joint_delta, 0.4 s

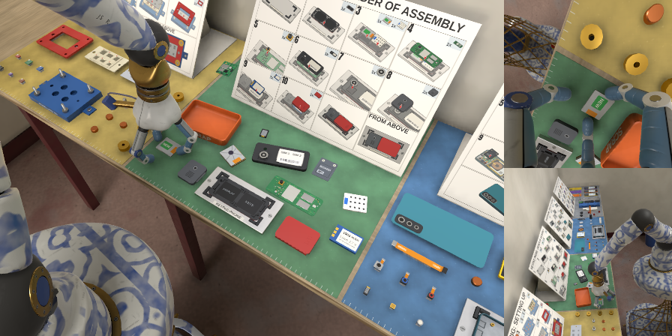R joints -52 42 -27 111 32 42 -2, 405 213 9, -12 0 -99, 99 9 -12, 55, tips 0 -35 137, 31 18 138, -32 18 138. Torso joints 538. Base. Camera 141 -272 647, 44 39 -81, 65 -76 -1

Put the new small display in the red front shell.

R504507506500505492496487t500505496i493496495m506497495 B500500500
